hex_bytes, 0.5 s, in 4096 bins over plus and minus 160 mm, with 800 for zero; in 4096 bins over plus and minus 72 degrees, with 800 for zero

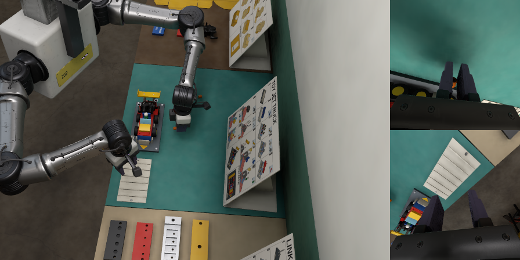R -167 1226 840, 8 99 8, -70 11 -71, 44. L 13 1350 1112, -3 100 -1, 16 0 -99, 11. Base. Camera 2194, 4 78 63, 100 -5 0

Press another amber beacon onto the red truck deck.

52E314776AC08528C1B885F881543B7B25EB6A6FFF800800800
